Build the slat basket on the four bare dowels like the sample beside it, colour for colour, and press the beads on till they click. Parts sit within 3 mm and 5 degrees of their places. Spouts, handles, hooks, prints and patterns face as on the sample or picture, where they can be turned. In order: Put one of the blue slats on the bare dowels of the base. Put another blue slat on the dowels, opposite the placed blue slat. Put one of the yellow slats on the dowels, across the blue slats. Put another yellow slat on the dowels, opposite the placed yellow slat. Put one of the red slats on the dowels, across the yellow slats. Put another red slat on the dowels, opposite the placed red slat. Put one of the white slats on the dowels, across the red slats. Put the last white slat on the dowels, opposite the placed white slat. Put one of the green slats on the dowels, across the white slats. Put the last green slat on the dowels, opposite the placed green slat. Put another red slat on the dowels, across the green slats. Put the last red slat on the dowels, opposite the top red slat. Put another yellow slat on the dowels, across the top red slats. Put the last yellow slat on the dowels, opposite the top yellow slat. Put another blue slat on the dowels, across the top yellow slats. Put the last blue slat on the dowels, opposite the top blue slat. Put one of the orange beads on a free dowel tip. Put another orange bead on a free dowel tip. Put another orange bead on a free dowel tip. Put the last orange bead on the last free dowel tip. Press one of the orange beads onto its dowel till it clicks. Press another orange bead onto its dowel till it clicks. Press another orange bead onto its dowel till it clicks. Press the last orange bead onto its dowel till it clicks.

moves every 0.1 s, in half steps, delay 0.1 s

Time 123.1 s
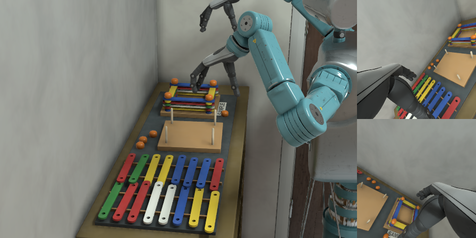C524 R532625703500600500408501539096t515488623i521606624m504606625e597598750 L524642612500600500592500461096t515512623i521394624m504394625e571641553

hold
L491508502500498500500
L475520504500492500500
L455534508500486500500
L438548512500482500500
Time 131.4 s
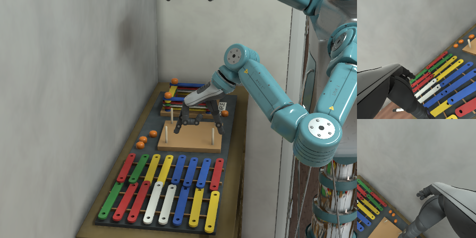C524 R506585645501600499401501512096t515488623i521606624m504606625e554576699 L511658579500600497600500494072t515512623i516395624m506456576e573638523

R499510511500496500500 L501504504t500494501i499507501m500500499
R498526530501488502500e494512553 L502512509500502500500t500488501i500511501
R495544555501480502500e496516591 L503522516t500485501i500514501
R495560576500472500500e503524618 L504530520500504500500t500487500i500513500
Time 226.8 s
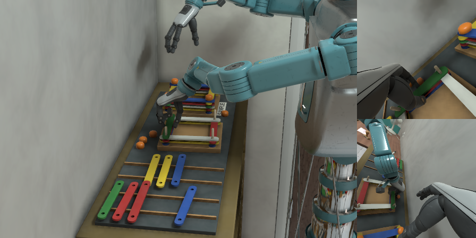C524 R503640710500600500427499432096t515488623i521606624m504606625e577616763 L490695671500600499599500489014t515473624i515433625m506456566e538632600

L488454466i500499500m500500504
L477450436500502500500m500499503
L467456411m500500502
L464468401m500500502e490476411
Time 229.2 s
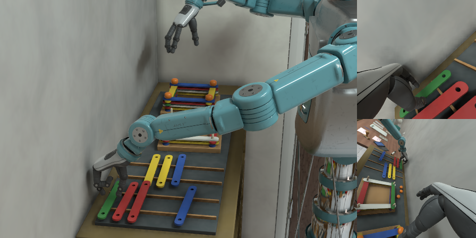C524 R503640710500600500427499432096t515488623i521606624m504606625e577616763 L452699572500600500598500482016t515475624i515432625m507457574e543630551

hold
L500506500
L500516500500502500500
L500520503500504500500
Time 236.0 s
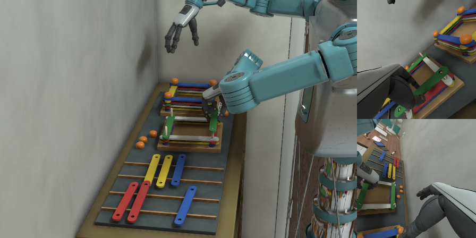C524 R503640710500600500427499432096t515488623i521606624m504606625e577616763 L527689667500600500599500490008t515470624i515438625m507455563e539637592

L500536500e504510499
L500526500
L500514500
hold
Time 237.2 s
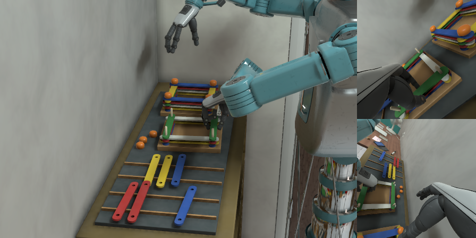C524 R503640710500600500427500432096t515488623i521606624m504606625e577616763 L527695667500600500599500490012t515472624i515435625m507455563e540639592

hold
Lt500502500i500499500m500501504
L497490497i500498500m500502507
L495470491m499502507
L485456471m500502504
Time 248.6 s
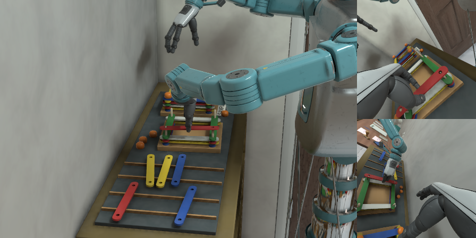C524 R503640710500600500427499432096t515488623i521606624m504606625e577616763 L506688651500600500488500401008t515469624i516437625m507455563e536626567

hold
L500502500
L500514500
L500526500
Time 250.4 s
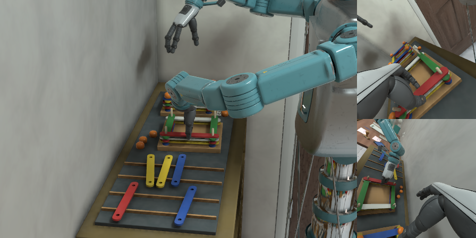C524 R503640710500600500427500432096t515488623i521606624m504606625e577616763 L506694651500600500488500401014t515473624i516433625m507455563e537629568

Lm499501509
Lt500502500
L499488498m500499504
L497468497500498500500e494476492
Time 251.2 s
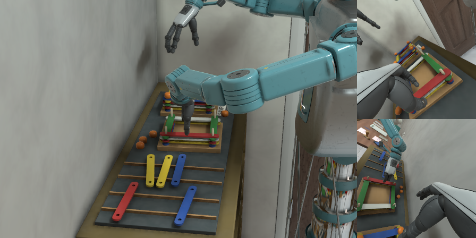C524 R503640710500600499427499432096t515488623i521606624m504606625e577616763 L503688645500600500500500400020t515478624i515429625m506457574e538624560

L465508431500464500500
L466510432502464499500
L463510432500464500500e517490461
L463510432500464500500e515486465
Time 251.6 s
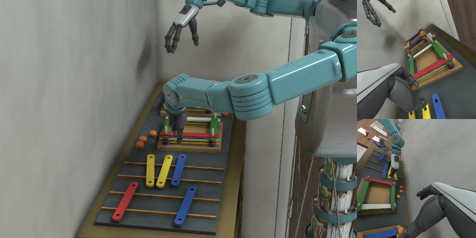C524 R503640710500600499427499432096t515488623i521606624m504606625e577616763 L495689630500600500526500404020t515478624i515428625m506457574e542623550

L463508432500464500500
L465508431500464500500
L465508431500464500500
L465510431500464500500
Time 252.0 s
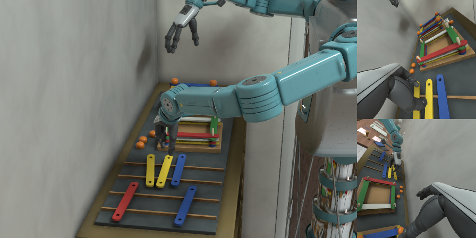C524 R503640710500600500427499432096t515488623i521606624m504606625e577616763 L487691615500600500551500414020t515478624i515428625m506457574e545622543

L463510432498464501500
L463508432498464501500
L465508431500464500500
L466508432500466500500e506492488
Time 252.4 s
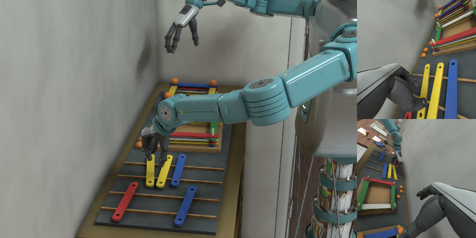C524 R503640710500600500427499432096t515488623i521606624m504606625e577616763 L479693601500600500572500431020t515478624i515428625m506457574e548622539

L463510432500466500500e504494492
L463508432500464500500
L465510431500464500500
L465508431498464501500
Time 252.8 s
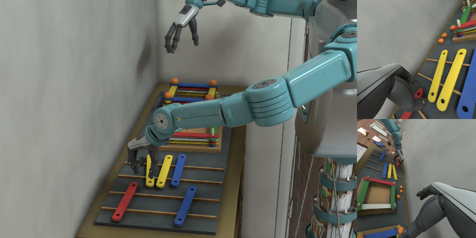C524 R503640710500600500427499432096t515488623i521606624m504606625e577616763 L471695586500600501588500452020t515478624i515428625m506457574e549622537

L466508435498466501500
L468510441500468500500
L475512453500474500500
L485516469498484501500
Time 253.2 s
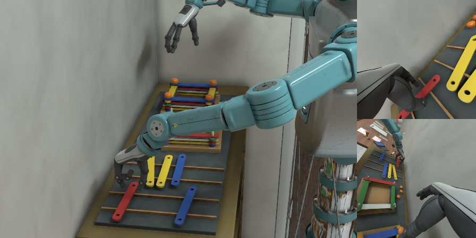C524 R503640710500600500427499432096t515488623i521606624m504606625e577616763 L464697573500600501597500474020t515478624i515428625m506457574e549623538

L492514483498492501500
hold
L499502498
hold
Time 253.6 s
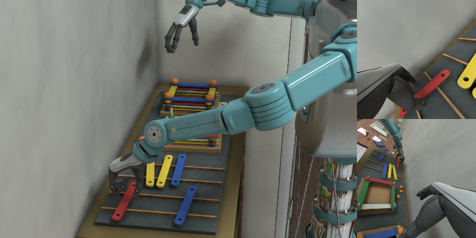C524 R503640710500600500427499432096t515488623i521606624m504606625e577616763 L462699570500600500598500480020t515478624i515428625m506457574e548624539

hold
L498516501t500496500i500506500
L497530503499502498500
L498524501t500496500i500506500
L498508501500500500500t500497500i501506500
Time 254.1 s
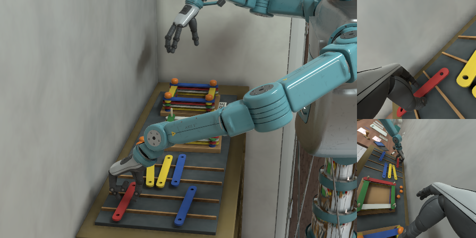C524 R503640710500600500427500432096t515488623i521606624m504606625e577616763 L462703570500600500598500479015t515475624i515433626m506457574e548626541

Lt500497500i501506500
Lt500497500i501506500
Lt500501500i500502499
L500498500t500495499i500507498m500500499
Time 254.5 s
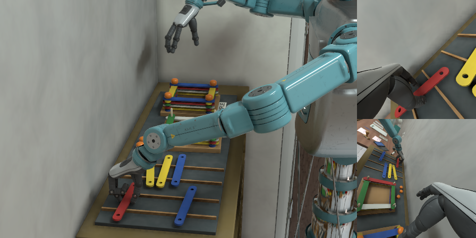C524 R503640710500600500427499432096t515488623i521606624m504606625e577616763 L462703570500600500598500479010t515473624i516438626m506457574e548627541

L501484502t501488497i502512496m500500497
L503468507500502500500t501483495i502514495
L514462533500512500500m500500497e503474487
L524464565500524500500i502515495m500500497e501474492
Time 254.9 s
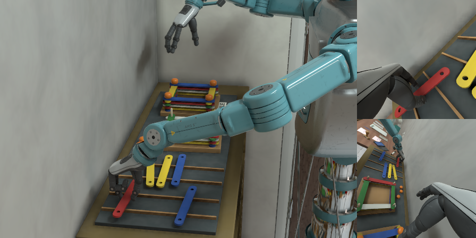C524 R503640710500600500427500432096t515488623i521606624m504606625e577616763 L463699571500600500597500478009t515472624i516440625m506457572e548623539

L533472586500532500500m500500497
L539480597500534500500m500500497
L540482601502536499500
L540482604502536499500m500500497
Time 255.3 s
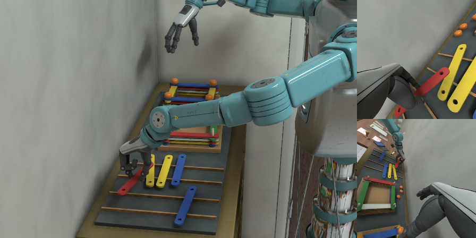C524 R503640710500600500427500432096t515488623i521606624m504606625e577616763 L470693590500600500590500456008t515471624i516439625m506457568e547621540

L539482602500536500500e482494525
L540482601500538500500e477492532
L540482601500536500500m500500497e478492533
L540484601502536499500e476496537
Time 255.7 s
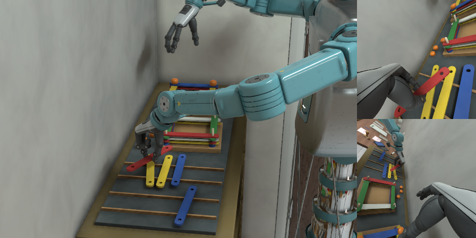C524 R503640710500600500427500432096t515488623i521606624m504606625e577616763 L479689611500600500574500433008t515471624i516439625m506456566e543620546

L540484601502536499500
L540482601500536500500m500499499
L539480602500536500500
R500500500 L539482602502536499500
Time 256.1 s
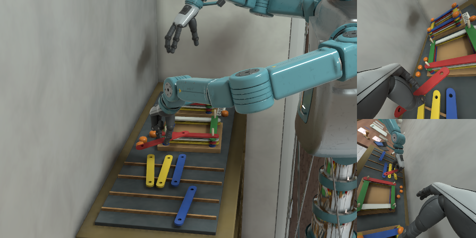C524 R503640710500600500427500432096t515488623i521606624m504606625e577616763 L488686633500600500554500416009t515471624i516439625m507456563e538620556

L539486602502536499500e477498567
L540488601500536500500
L540488601500536500500
L540492601500536500500
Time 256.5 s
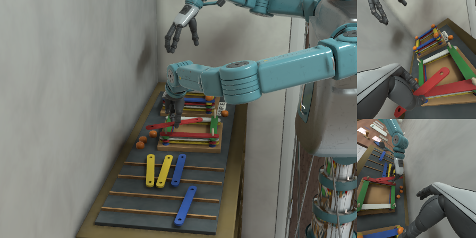C524 R503640710500600500427500432096t515488623i521606624m504606625e577616763 L497683655500600500530500405009t515471624i516439625m507455563e534620571

L539490602500536500500
L539490600500536500500
L537492594501534502500e503504590
L532494582503530500500
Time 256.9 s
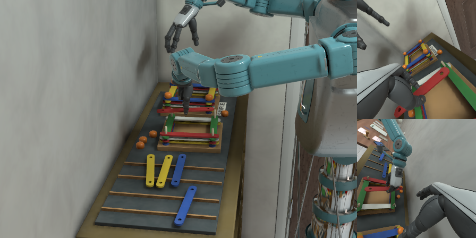C524 R503640710500600500427500432096t515488623i521606624m504606625e577616763 L506681676500600499503499400009t515471624i516439625m507455563e534622591

L522498559500520500500
L514504537500512500500
L507502518
hold
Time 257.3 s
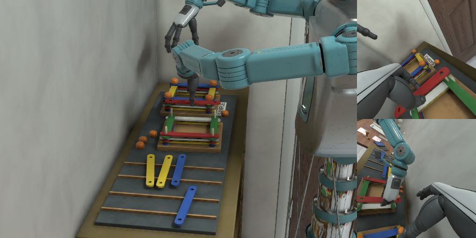C524 R503640710500600500427500432096t515488623i521606624m504606625e577616763 L510681688500600500490500401009t515471624i516439625m507455563e536623601

hold
hold
hold
L500520500
L501536502
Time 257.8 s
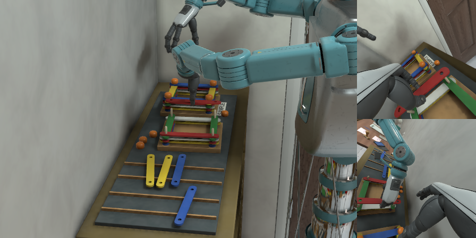C524 R503640710500600500427499432096t515488623i521606624m504606625e577616763 L510681688500600500490500401009t515471624i516439625m507455563e536624601

L501534502
L498520501
L500514500
L500510500500498500500
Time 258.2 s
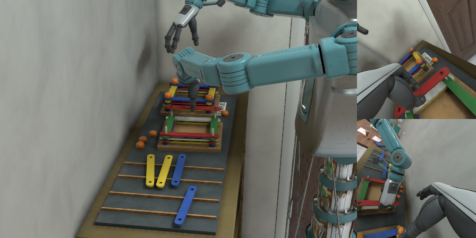C524 R503640710500600500427500432096t515488623i521606624m504606625e577616763 L510687688500600500490500401009t515471624i516439625m507455563e537627602

L500506500
hold
hold
hold
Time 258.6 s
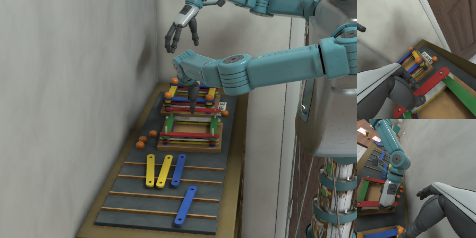C524 R503640710500600500427499432096t515488623i521606624m504606625e577616763 L510688688500600500490500400009t515471624i516439625m507455563e537628602

L500514500
L500528500
L500530500
L500520500
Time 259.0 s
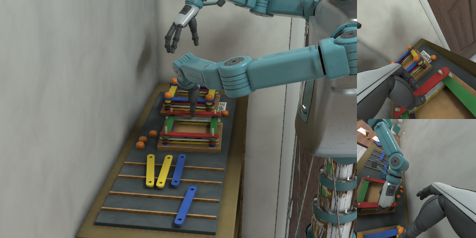C524 R503640710500600500427500432096t515488623i521606624m504606625e577616763 L510693688500600500490500400009t515471624i516439625m507455563e538630603

L500510500
hold
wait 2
Lt501493499i501508498
Lt501500500i500501500
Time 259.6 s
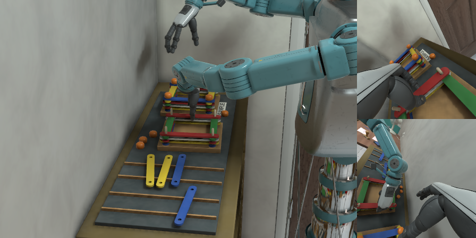C524 R503640710500600500427499432096t515488623i521606624m504606625e577616763 L510694688500600500491500400009t515471624i516439625m507455563e539631603

Lt500501500i500499500
Lt500501500i500498500
Lt500502500i500498500
Lt500502500i500498500
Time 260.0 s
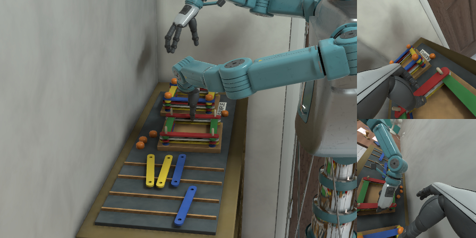C524 R503640710500600500427499432096t515488623i521606624m504606625e577616763 L510694688500600500490500400013t515474624i516437626m507455563e539631604

Lt500503500i500498500
Lt500501500i500496500m500500503
Lt500499500m500501504
Lm500501508
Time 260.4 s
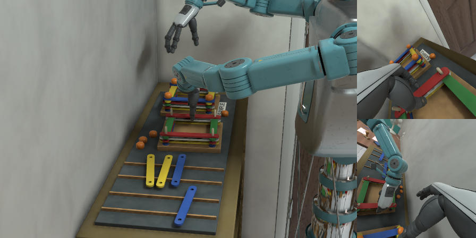C524 R503640710500600500427500432096t515488623i521606624m504606625e577616763 L510694688500600500490500400016t515475624i516433626m507456565e539631603

L499490496500498500500t500499500m500501507
L497474490500494500500e488478482
L490466475500486500500
L482472458500474500500m500500502
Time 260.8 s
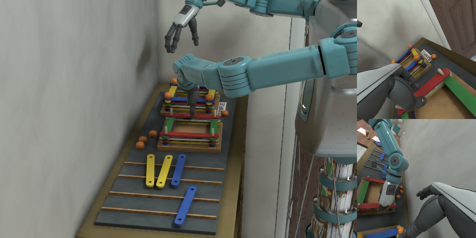C524 R503640710500600500427499432096t515488623i521606624m504606625e577616763 L509689686500600500496500400015t515474624i516432626m507457572e536627599

L476482445500466500500
L475486440500462500500m500499502
L475488440500462500500
L476490442502464499500e493474444
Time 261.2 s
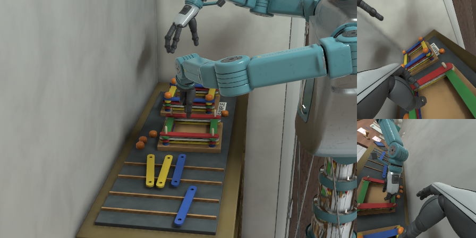C524 R503640710500600500427499432096t515488623i521606624m504606625e577616763 L504686674499600500522500402015t515474624i516432626m507456574e534622585

L476490442502464499500
L475490440499462498500
L475490440499462498500
L475490440500464500500
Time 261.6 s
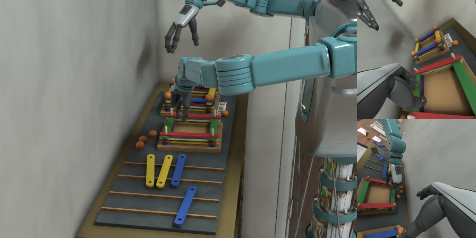C524 R503640710500600499427499432096t515488623i521606624m504606625e577616763 L498684661500600500547500412015t515474624i516432626m507456574e533618574

L475492440500464500500
L476492442500462500500
L476496442500462500500
L475506440500464500500e508498468
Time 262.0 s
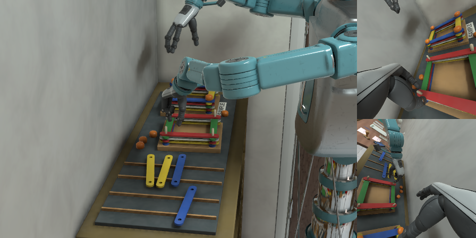C524 R503640710500600500427499432096t515488623i521606624m504606625e577616763 L493682648500600501570501428015t515474624i516432626m507456574e535617564

L474516442499464498500
L475522443499464498500
L476524442498462501500
L477526439498462501500
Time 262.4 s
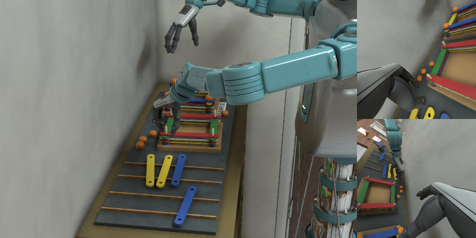C524 R503640710500600500427499432096t515488623i521606624m504606625e577616763 L488687636500600500586500450015t515474624i516432626m507456574e537619559

L475524440500464500500
L475524440500464500500
L475524443500464500500
L476526442498464501500e507510492
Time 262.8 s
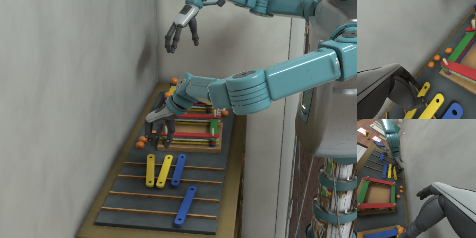C524 R503640710500600500427499432096t515488623i521606624m504606625e577616763 L482692623500600500597500475015t515474624i516432626m507456574e539623555

L478524444498464501500e505508493
L479524448500468500500e505510496
L483524460500474500500
L489522473498482501500
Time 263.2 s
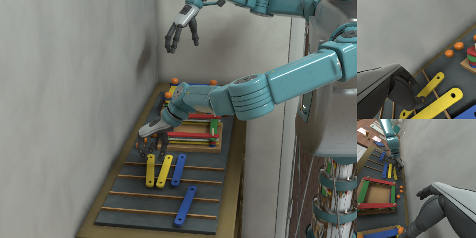C524 R503640710500600500427499432096t515488623i521606624m504606625e577616763 L477697613500600500600500498015t515474624i516432626m507456574e540625554

L494518487
L496508495500496500500
L499502498
L502500499500500500500
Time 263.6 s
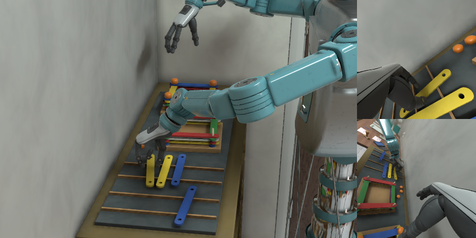C524 R503640710500600500427500432096t515488623i521606624m504606625e577616763 L476699611500600500600500503015t515474624i516432626m507456574e541626554

hold
L501506502
L501520504
L501524504
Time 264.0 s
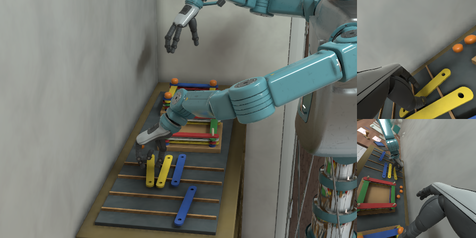C524 R503640710500600500427499432096t515488623i521606624m504606625e577616763 L477701611500600500600500502015t515474624i516432626m507456574e541627554

L500516503
L498508501
hold
hold
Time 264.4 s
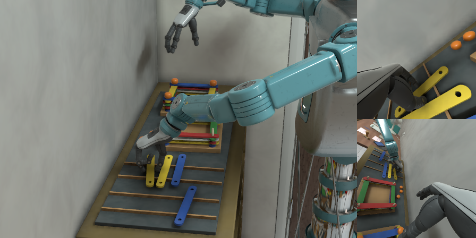C524 R503640710500600500427499432096t515488623i521606624m504606625e577616763 L477703611500600500600500502015t515474624i516432626m507456574e541629555

hold
Lt500496500i500507499
hold
Lt500496500
Lt500501500i500501500
Lt500495499i500505499m500500499
Lt501489497i502511497m500500497
Lt501484496i502515495
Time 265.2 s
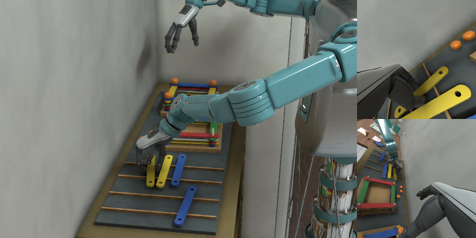C524 R503640710500600500427500432096t515488623i521606624m504606625e577616763 L477703611500600500600500502010t515472624i515438625m507456574e541629555

Lm500500497
L501492502t501485496i502515495m500500497
L501476502m500500497
L503460516m500500497
